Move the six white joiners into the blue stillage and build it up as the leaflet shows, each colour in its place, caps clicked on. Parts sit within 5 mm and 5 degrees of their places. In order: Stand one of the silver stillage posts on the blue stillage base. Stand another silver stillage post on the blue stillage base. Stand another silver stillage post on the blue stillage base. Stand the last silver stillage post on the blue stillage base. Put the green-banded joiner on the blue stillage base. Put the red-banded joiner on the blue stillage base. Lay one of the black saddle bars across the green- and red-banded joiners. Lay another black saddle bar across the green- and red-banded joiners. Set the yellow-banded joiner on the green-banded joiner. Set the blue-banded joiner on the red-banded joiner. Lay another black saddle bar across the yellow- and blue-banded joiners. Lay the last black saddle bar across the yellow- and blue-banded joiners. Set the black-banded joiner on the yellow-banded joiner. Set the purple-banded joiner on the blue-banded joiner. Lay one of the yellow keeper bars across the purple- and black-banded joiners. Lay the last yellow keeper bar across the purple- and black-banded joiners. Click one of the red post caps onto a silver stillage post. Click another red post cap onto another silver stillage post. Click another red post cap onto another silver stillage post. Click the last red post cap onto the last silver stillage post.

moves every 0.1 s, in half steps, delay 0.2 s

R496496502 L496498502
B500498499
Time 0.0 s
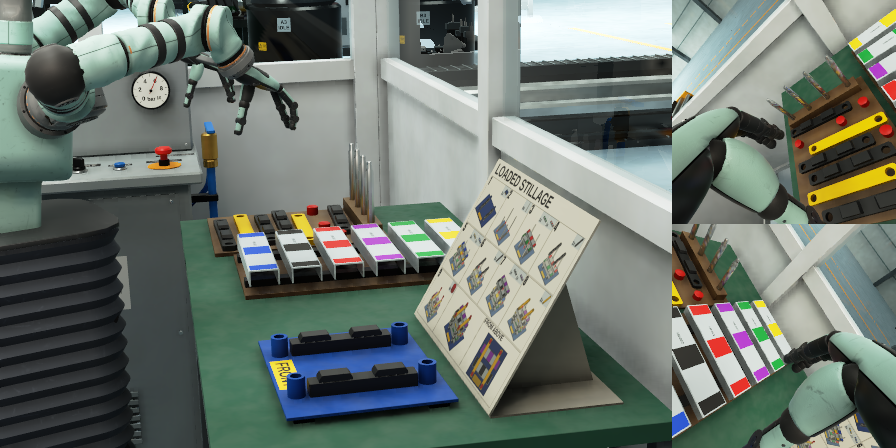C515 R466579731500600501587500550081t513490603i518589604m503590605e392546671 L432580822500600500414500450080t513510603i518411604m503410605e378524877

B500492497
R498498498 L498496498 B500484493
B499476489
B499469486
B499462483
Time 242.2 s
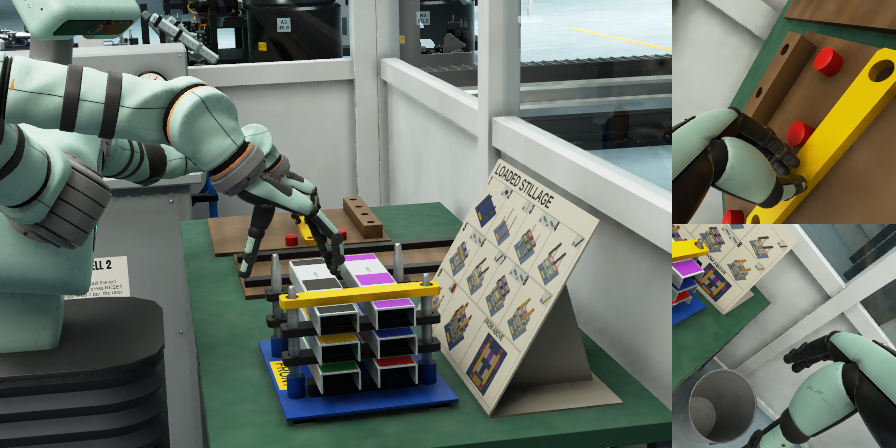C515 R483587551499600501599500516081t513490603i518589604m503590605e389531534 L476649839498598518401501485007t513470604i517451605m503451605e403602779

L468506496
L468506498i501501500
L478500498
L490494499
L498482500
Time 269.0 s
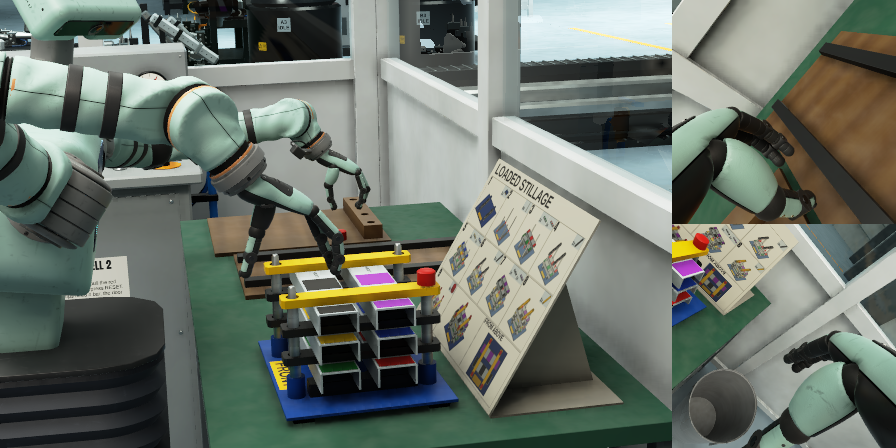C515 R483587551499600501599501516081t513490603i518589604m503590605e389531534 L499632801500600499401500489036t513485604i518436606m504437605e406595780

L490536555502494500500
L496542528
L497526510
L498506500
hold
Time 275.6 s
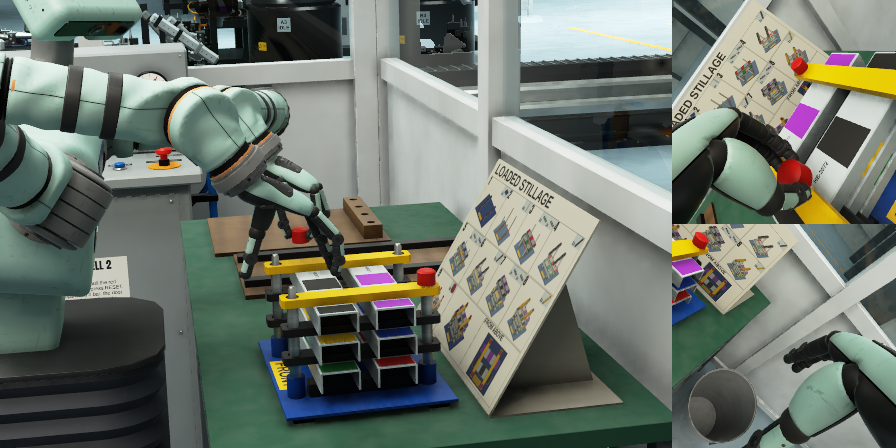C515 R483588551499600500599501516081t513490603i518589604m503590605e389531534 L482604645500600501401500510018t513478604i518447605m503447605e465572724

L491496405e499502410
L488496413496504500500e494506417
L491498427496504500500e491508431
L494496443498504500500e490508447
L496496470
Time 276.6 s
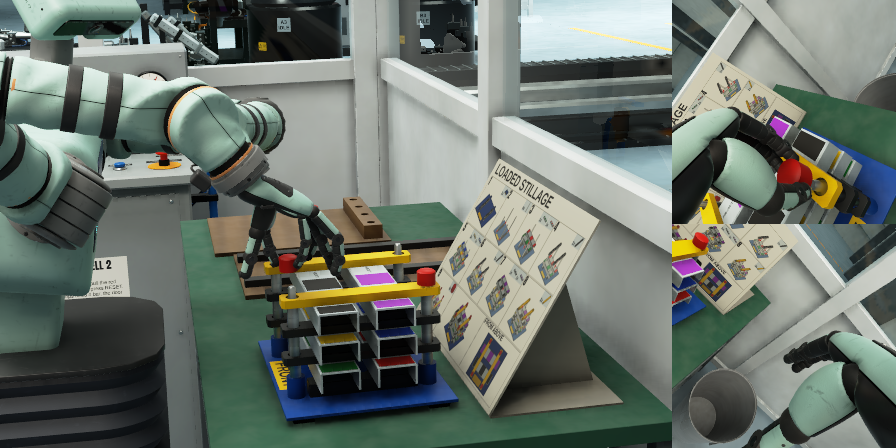C515 R483588551499600501599501516081t513490603i518589604m503590605e389531534 L479604612500600500401500516018t513478604i518447605m504447605e465571690

L498508502498500500500t502489497i499508498
L502526506496500502500
L502532506496500502500
L500524504
L498514502
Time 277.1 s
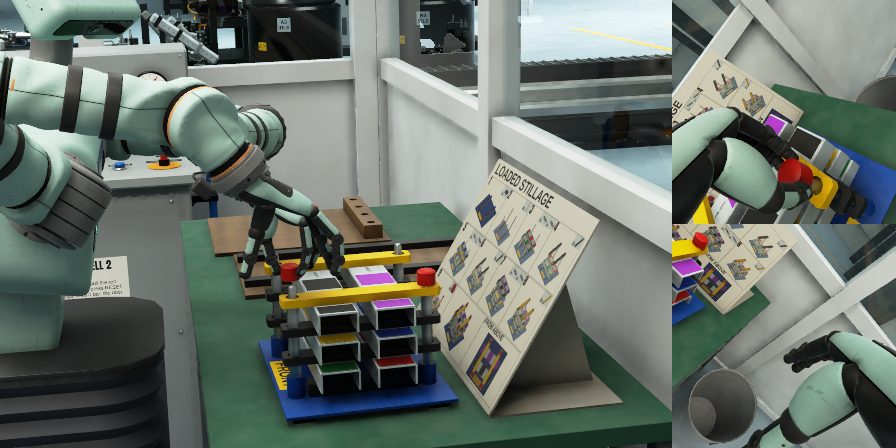C515 R483588551499600501599501516081t513490603i518589604m503590605e389531534 L480608613500600498401500516019t514478604i518447606m504446605e465574691

hold
hold
hold
hold
hold
L498498504
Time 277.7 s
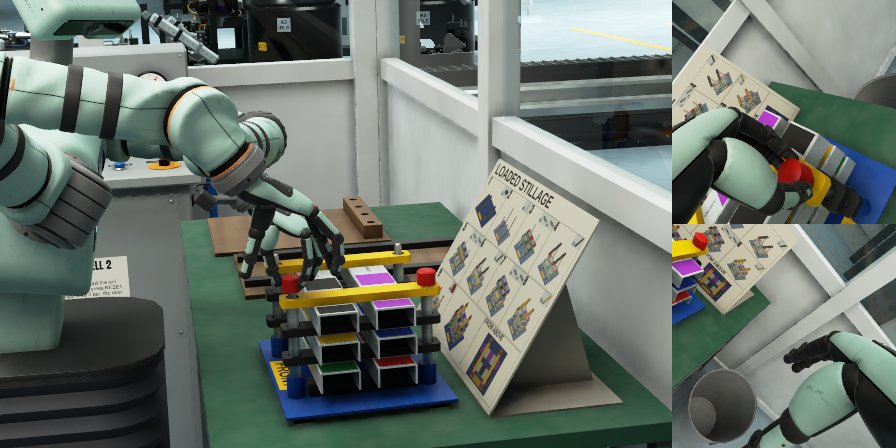C515 R483588551499600501599501516081t513490603i518589604m503590605e389531534 L480611613500600498401500516019t514478604i518446606m504446605e465577692

hold
L496496504
L496496504
Lt500490497
hold
L498498502t500487497i499510497m500504498
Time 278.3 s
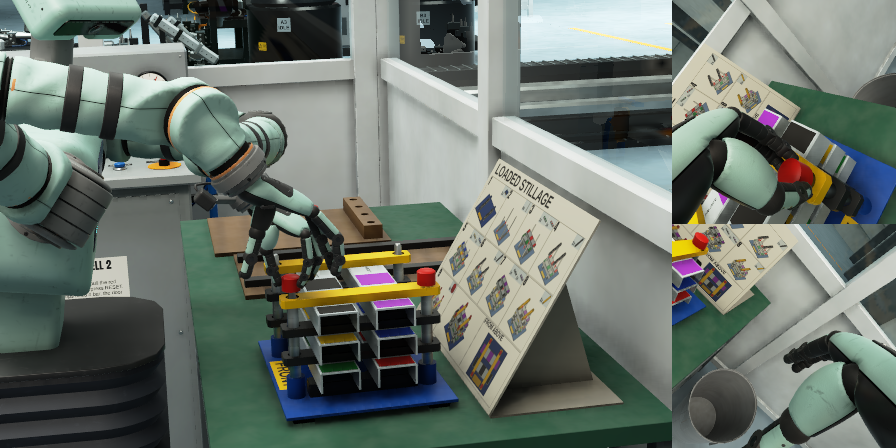C515 R483588551499600501599501516081t513490603i518589604m503590605e389531534 L480611613500600498401500516019t514478604i518446606m504446605e465577692

L498504502t502482495i499513496m500506498
L498510502t502481494i499514495
L496510502t502480494m500507498
L496508502t502481494
L498508502
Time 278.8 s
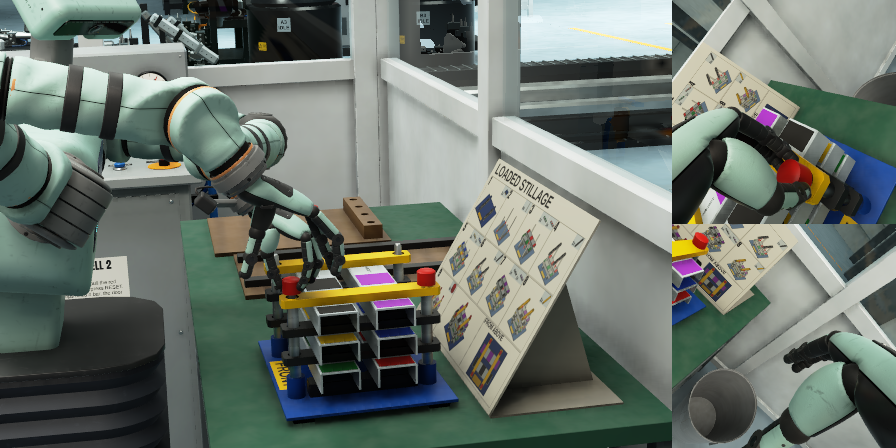C515 R483588551499600501599501516081t513490603i518589604m503590605e389531534 L480613613500600498401500516017t513477604i517448606m504446605e465578692

L498510502t503478493i500514495m500507497
L498514502t503476491i500516494m500508497
L498516502500500502500t503473490i499517493m500508497
Li499517493
L498508504t500475490m501508497
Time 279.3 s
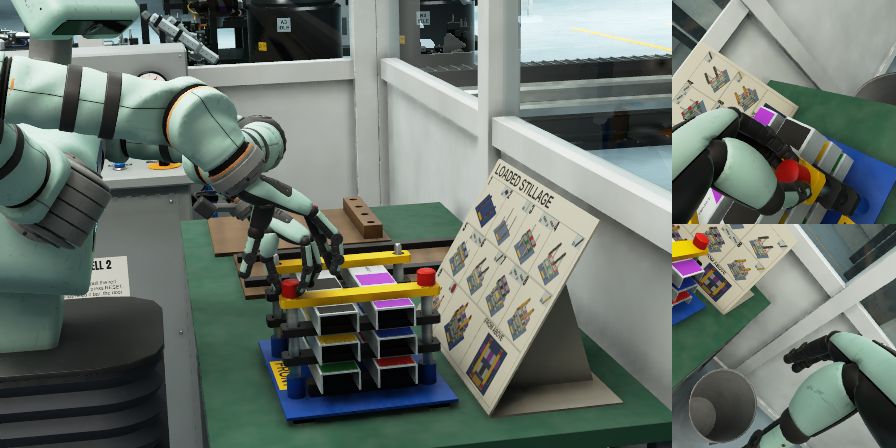C515 R483587551499600501599501516081t513490603i518589604m503590605e389531534 L480614613500600497401501516016t514477604i518449605m503447605e465579692

hold
hold
L498510502
L498514502
hold
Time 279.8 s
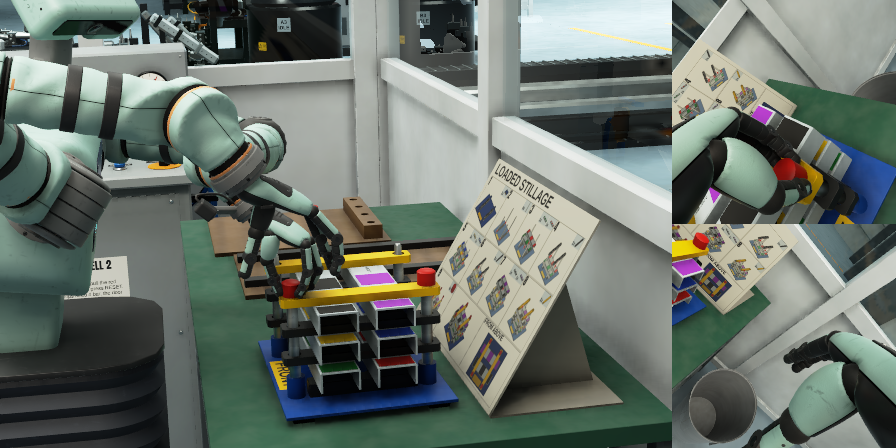C515 R483588551499600501599501516081t513490603i518589604m503590605e389531534 L480615613500600497401500516014t515476604i519450605m503447605e465579692

hold
L498498504t500487496i499508497m500504498
L498486504t500501500i500501500m500501500
L498486502i500499500m500499500
Lt500501500i500498500m500499500
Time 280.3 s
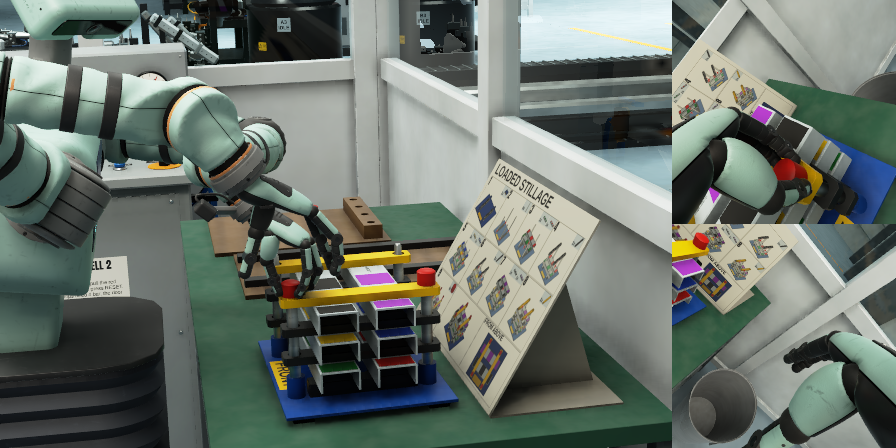C515 R483588551499600501599501516081t513490603i518589604m503590605e390531534 L480615613500600497401500516015t515476604i519450605m503447605e465579692

Lt500500499i500498500m500498500
L496492504t500502500i500497500m500497500
L497482512t499508500i500490500m500491500
L500474524500502500500t499509500i499490500m500490500e505496520
L502480556500504500500t499505500i499492500m500494500e508504553
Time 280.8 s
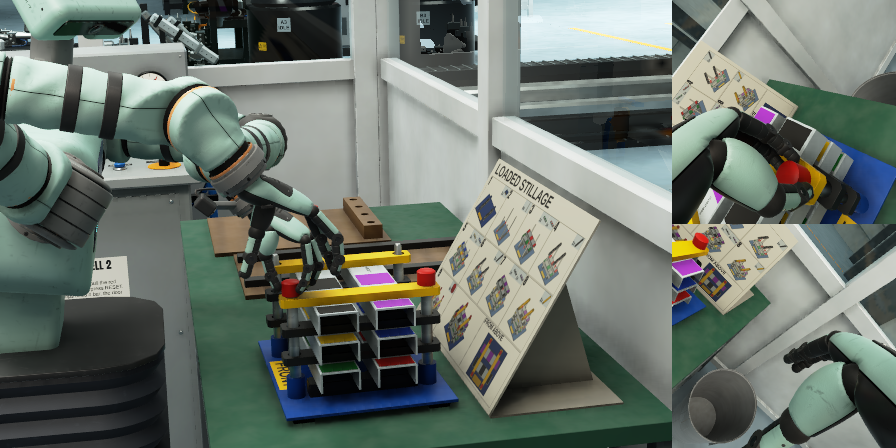C515 R483587551499600501599500516081t513490603i518589604m503590605e389531534 L480613613499600497401500516021t515479604i519447605m503444605e465578693

L504490588500506500500t499501500m500499500e508510585
L505494603500508500500i499499500e503514600
L504498607502508500500t499499500e495518602
L504500605502506500500e487522601
L505498603502506500500e479522601
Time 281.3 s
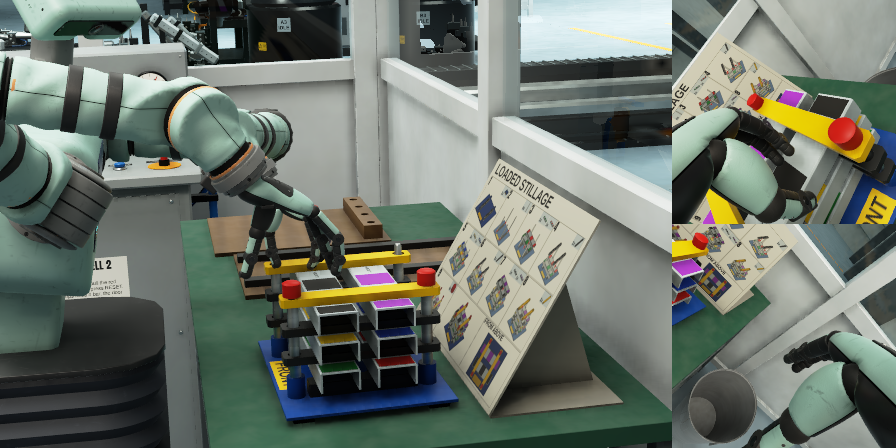C515 R483587551499600501599501516081t513490603i518589604m503590605e389531534 L481609630500600497402501520037t513486604i518436605m503436605e467579710

L503498602502506500500e469524600
L502498604502508500500e459526599
L504498605504508500500e451526597
L504500605502506502500e443526590
L504500605502506502500e435524588
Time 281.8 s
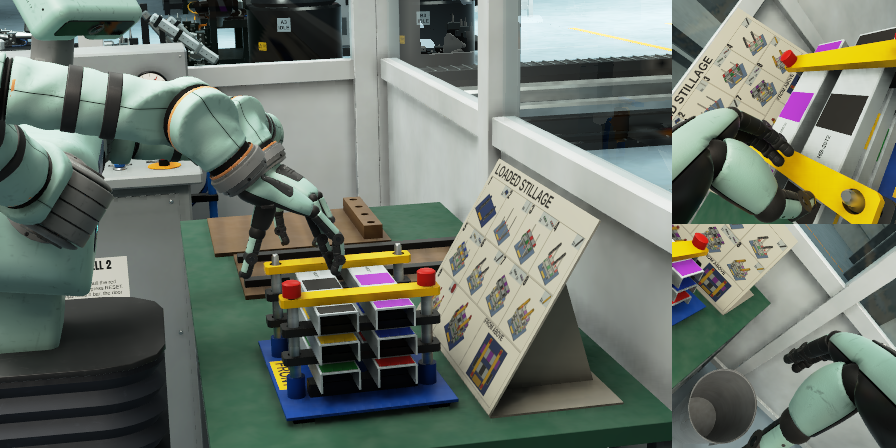C515 R483587551499600501599500516081t513490603i518589604m503590605e389531534 L482609659500600497404501527036t513485604i518436605m503436605e459585739

L504500605502506500500e430522583
L504500605502506500500e424520575
L504504605502508500500e421518564
L505506603502508500500e418516558
L505510601502506500500e418516550
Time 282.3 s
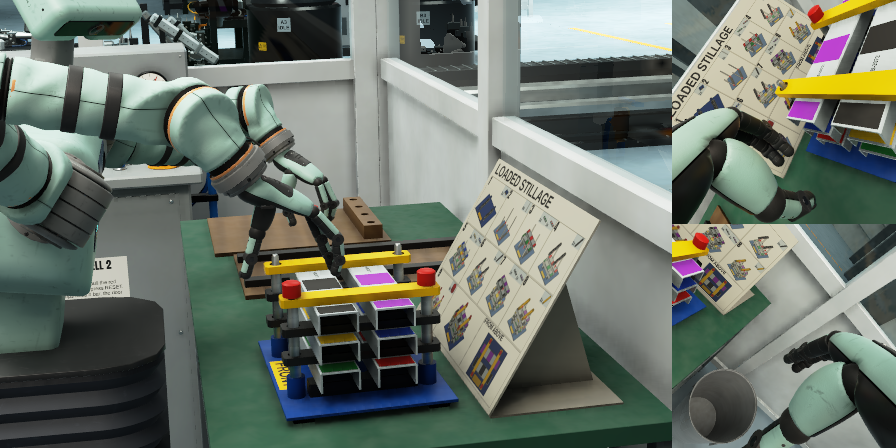C515 R483587551499600501599501516081t513490603i518589604m503590605e389531534 L484610690499600498406500534036t513485604i518436605m503436605e436593766

L505514601502506500500e421514540
L505518601502506500500e425514533
L505520599502506500500e432514525
L505522599502508498500e436514519
L503526598502508498500e443514512
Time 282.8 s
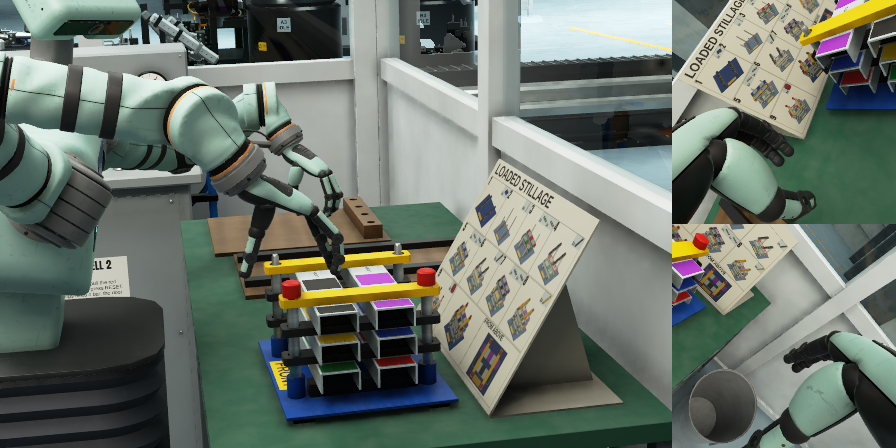C515 R483587551499600501599501516081t513490603i518589604m503590605e389531534 L486613716499600498408500540036t513485604i518436605m503436605e418596776

L503528596502506500500e453516507
L505528597502506500500e466516504
L505528597502508500500e474516500
L505528597502508500500e482514499
L505528597502506500500e490514497
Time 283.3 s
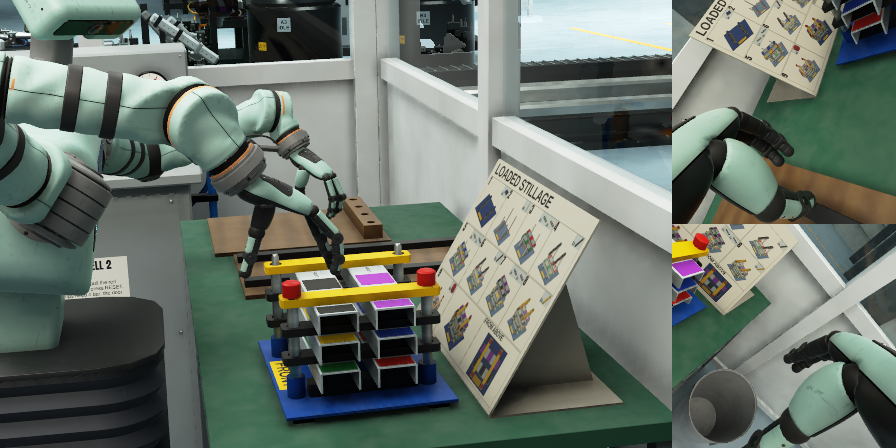C515 R483587551499600501599501516081t513490603i518589604m503590605e389531534 L487621743500600498411501546036t513485604i518436605m503436605e403600779

L505528595502506500500e500514496
L505528595504506500500e508510495
L505528595504506500500e517508493
L503526592502508500500
L504526588502508500500
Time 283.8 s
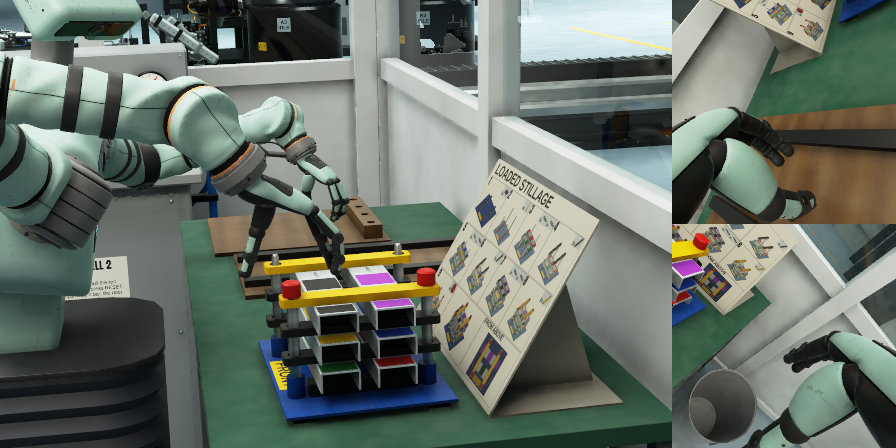C515 R483587551499600500599501516081t513490603i518589604m503590605e389531534 L489630770500600499415501552036t512485604i518436605m503436605e401604778

L506524583502506500500
L505520571504504500500
L504514554504504500500
L502506528
hold
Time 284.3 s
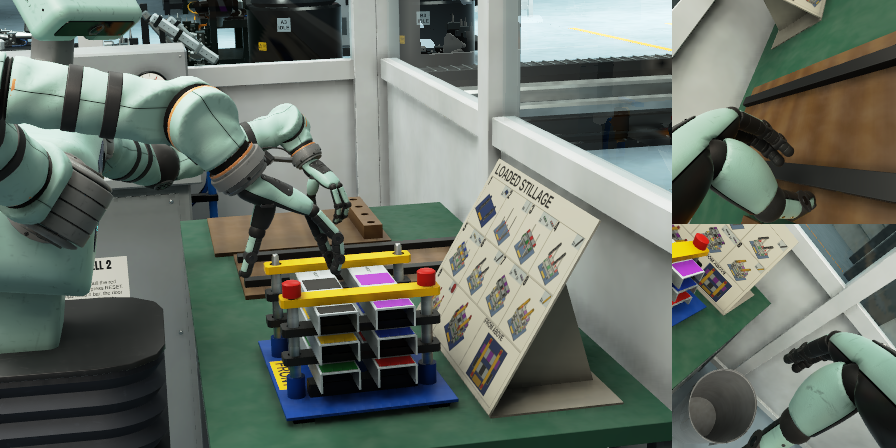C515 R483587551499600500599501516081t513490603i518589604m503590605e389531534 L490637795500600499418501557036t512485604i518436605m503436605e410603777

hold
hold
L500496498
hold
B500504500
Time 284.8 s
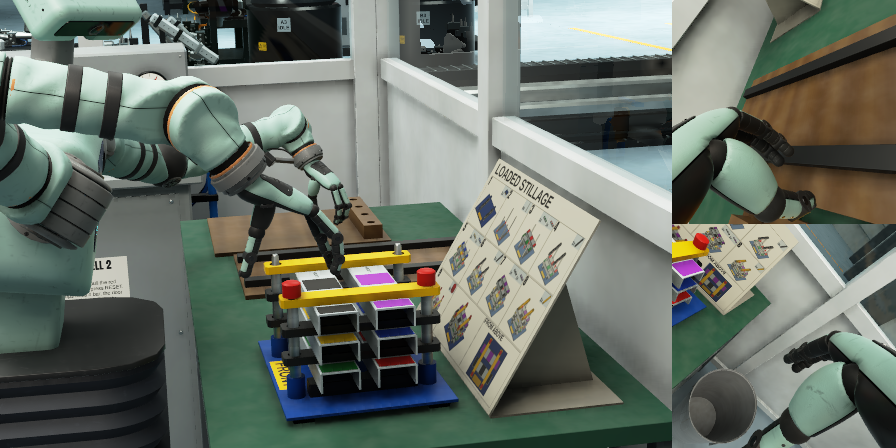C515 R483587551499600500599501516081t513490603i518589604m503590605e389531534 L491638798500600500419500558036t512485604i518436605m503436605e412602776

B500515500
B500529500
B501542501
B501551501
B500554500
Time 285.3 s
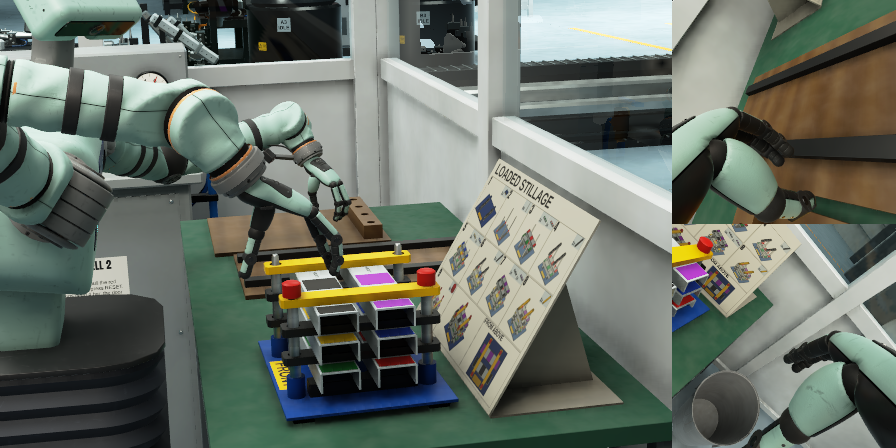C515 R482588555499600501599501516081t513490603i518589604m503590605e388531541 L490637803500600501419499558036t512485604i518436605m503436605e412602782

B500551500
B501542501
B501529501
B500514500
hold
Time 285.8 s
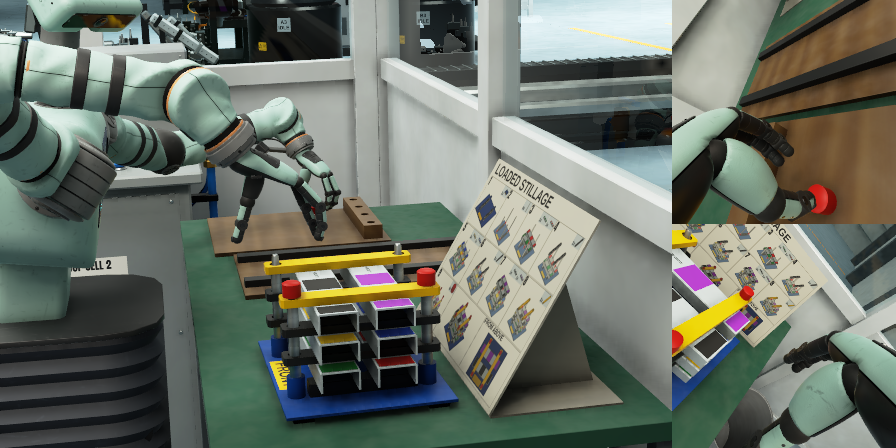C515 R478587588500600500599500516081t513490603i518589604m503590605e384532570 L485639835500600499418501558036t512485604i518436605m503436605e407602812

hold
hold
hold
hold
hold
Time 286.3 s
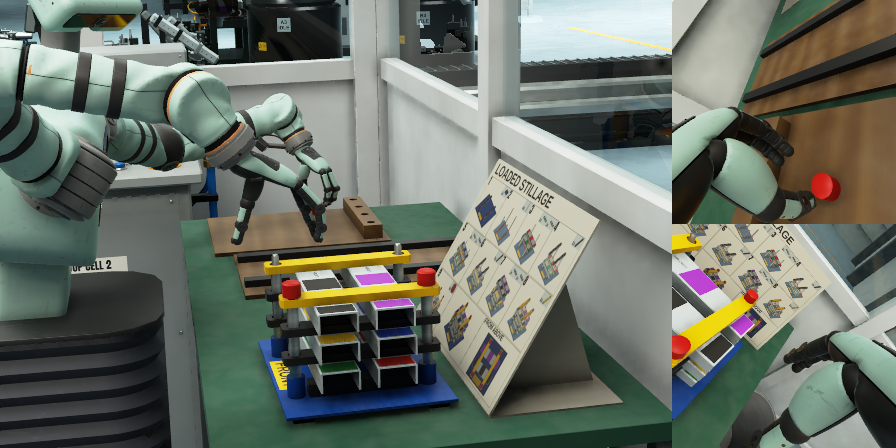C515 R478588587499600501599501516081t513490603i518589604m503590605e384531571 L485638835500600500418500558036t512485604i518436605m503436605e407602813

hold
hold
hold
L498514496
L500534494
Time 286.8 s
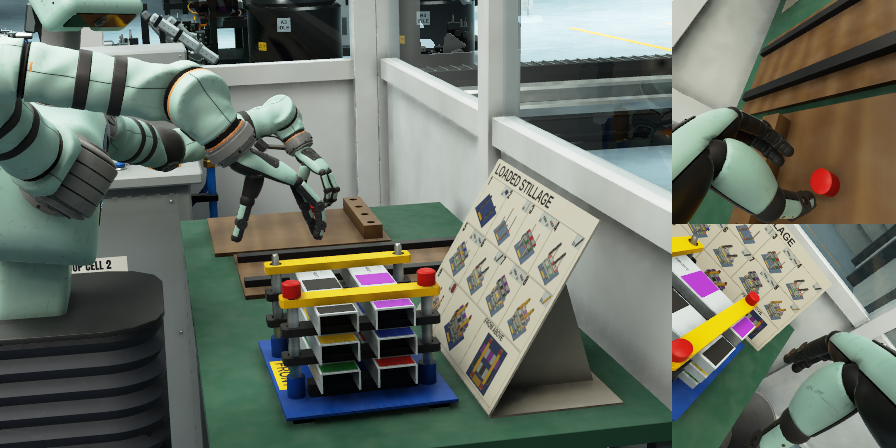C515 R478587588499600500599501516081t513490603i518589604m503590605e384531571 L485638835500600500418500558036t512485604i518436605m503436605e407602813

L500542496
L500542496500502500500
L498534496
L498524498
L498512500
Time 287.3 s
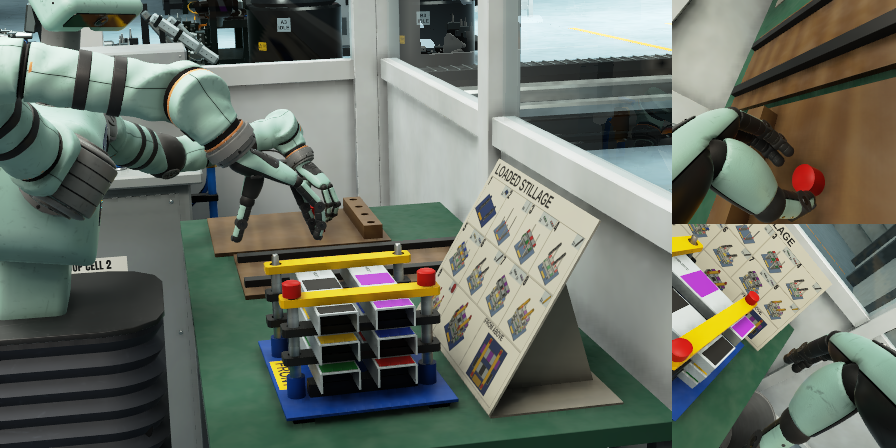C515 R478587588499600500599501516081t513490603i518589604m503590605e384531571 L485648834500600500419500558036t512485604i518436605m503436605e408607810

hold
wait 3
Lt500498500i500503500m500502500
Lt500496500i500505500m500505500
L498498500t500496500i500505500
Lt500496500i500505500m500505500
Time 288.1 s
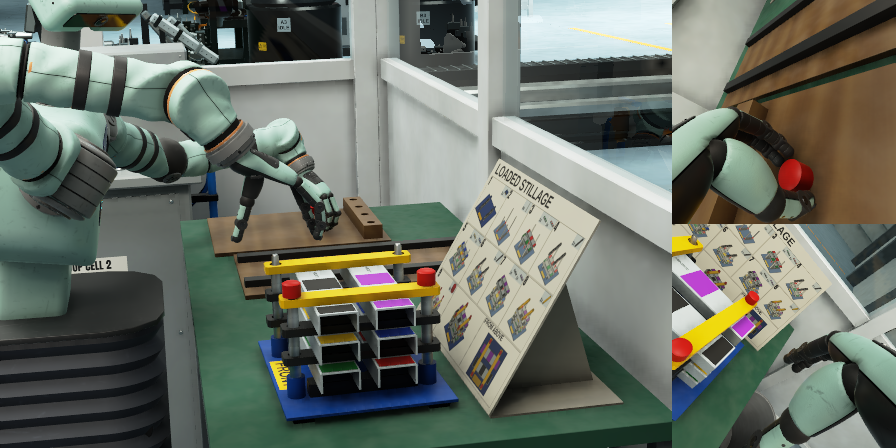C515 R478587588499600500599501516081t513490603i518589604m503590605e384531571 L485651834500600500419500558032t513484604i518439605m503438605e408608810

Lt500497500i500505500m500505500
Lt500497500i500505500m500505500
Lt500497500i500505500m500505500
Lt500496500i500505500m500505500
Lt500501500i500500499m500505500
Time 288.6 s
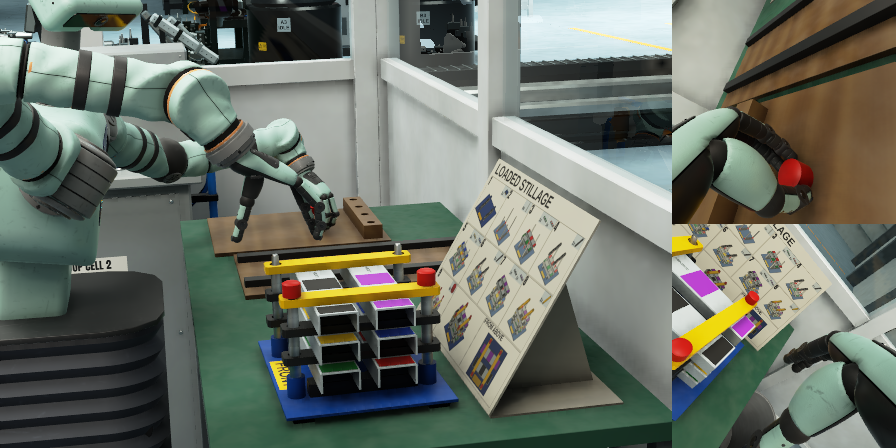C515 R478587588499600500599501516081t513490603i518589604m503590605e384531571 L485651834500600500419500558022t513480604i518445605m503445605e408608810

Lt500496499i500503499m500500499
Lt501490498i500506498m500501499
Lt501485497i500508498m500502499
L498492498t501487497m500503499
L498470498t501487497i499510497m500505498
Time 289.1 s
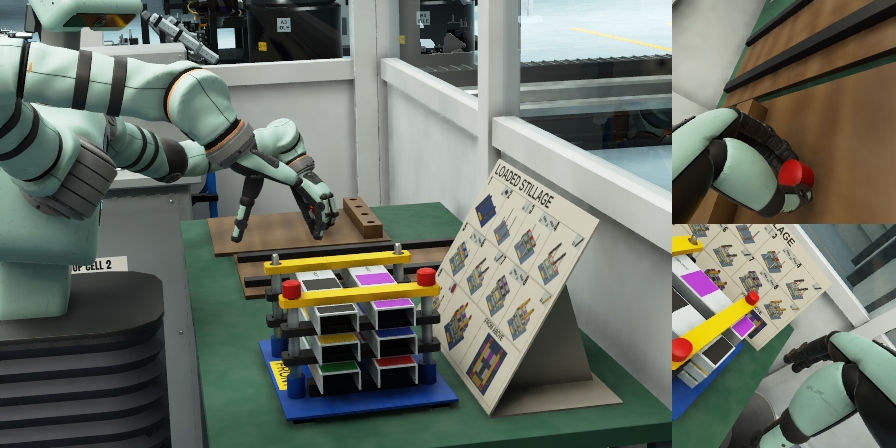C515 R478587588499600500599501516081t513490603i518589604m503590605e384531571 L485652834500600500419500558019t513479604i518447605m503447605e408608810

L498448494
L502442470500498500500t501487497
L508448440500496500500t501486496
L514460417500494500500t501485496i500511497
L517470403498492500500
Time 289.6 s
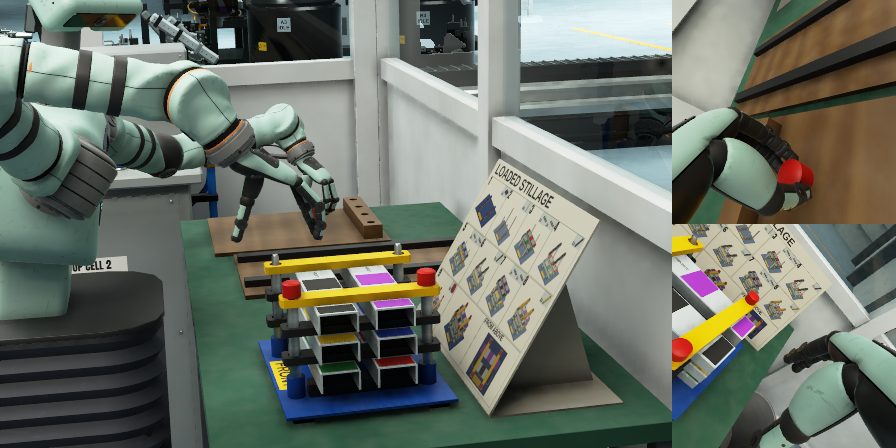C515 R478587588499600500599501516081t513490603i518589604m503590605e384531571 L486641830500600500418500557018t513478604i518447605m503448605e406605812

L520474397498492500500
L520476395498492498500
L518476395498492498500
L518474397498492500500
L520474397498492500500e531506488
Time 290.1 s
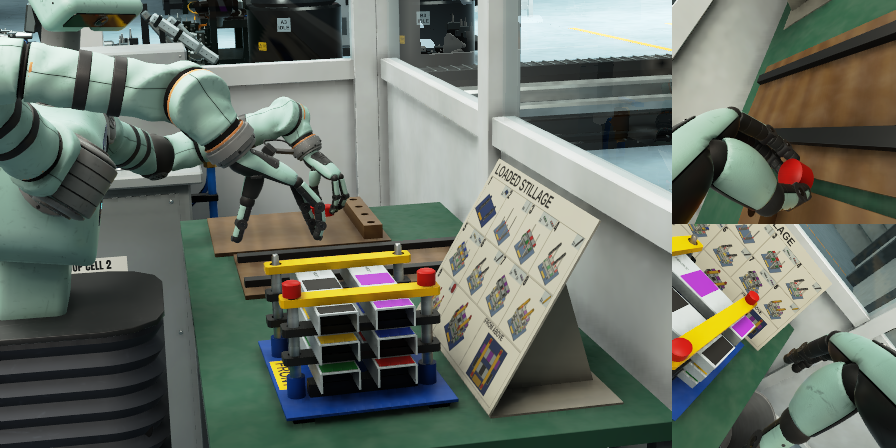C515 R478587588499600500599501516081t513490603i518589604m503590605e384531571 L491634803500600501414500551018t512478604i519448606m503448605e402606812

L520474397498492498500e537508483
L520474395498492498500e543504481
L518474397498494500500e550500480
L518476397498494500500e556500474
L517474399498492500500e558498468
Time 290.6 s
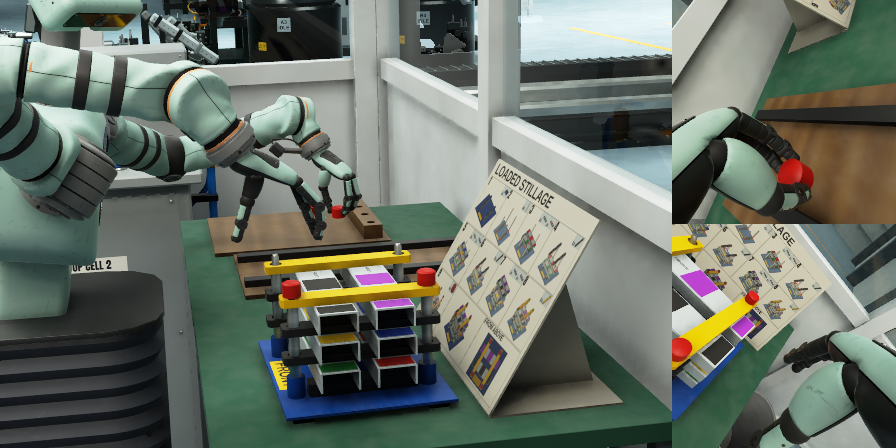C515 R478587588499600500599501516081t513490603i518589604m503590605e384531571 L497628774500600501410500544018t512478604i519448606m503448605e410607809

L517474399500492498500
L518476397500492498500
L517476399498492500500t503485496i498511496
L517474399498494500500
L517474399498494498500e567490437
